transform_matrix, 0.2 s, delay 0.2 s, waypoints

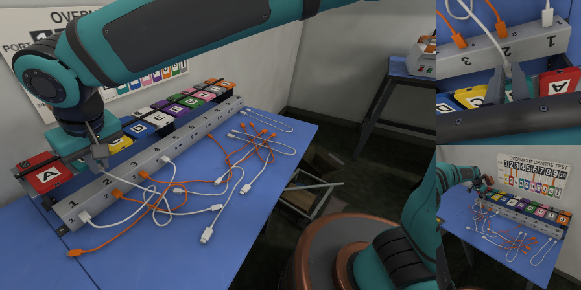R 811 -83 113, 24 -16 -96, 55 83 0, 11. Camera 526 227 403, 5 -80 -59, -100 -4 -2
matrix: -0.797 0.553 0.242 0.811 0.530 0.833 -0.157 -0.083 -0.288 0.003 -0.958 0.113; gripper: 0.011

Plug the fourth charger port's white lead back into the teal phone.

matrix: -0.797 0.553 0.244 0.815 0.530 0.833 -0.157 -0.085 -0.290 0.004 -0.957 0.111; gripper: 0.000
